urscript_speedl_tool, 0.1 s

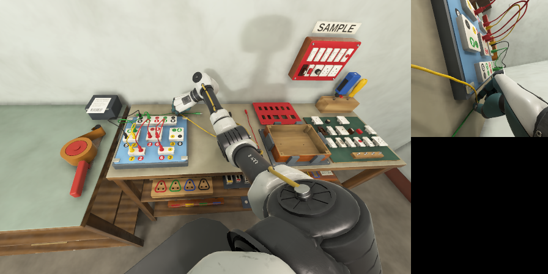R -113 552 616, -36 85 38, -82 -9 -56, 0, tips 15 36 125, 16 55 126, 7 44 74, -10 40 66, -22 39 59. Base. Head -38 46. Camera 578, 4 77 64, 100 -5 0

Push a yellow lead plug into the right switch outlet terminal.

speedl(in_tool([0.000, 0.000, 0.000, 0.00, 0.00, 0.00]), a=5)
rq_move(255)
set_thumb([-0.001, 0.018, 0.001])
set_index([0.000, -0.025, -0.002])
set_middle([0.000, 0.000, -0.010])
set_ring([0.000, 0.000, -0.020])
set_little([0.000, 0.000, -0.020])
set_base([0.000, 0.000, 0.00])
set_head([0.00, 0.00])
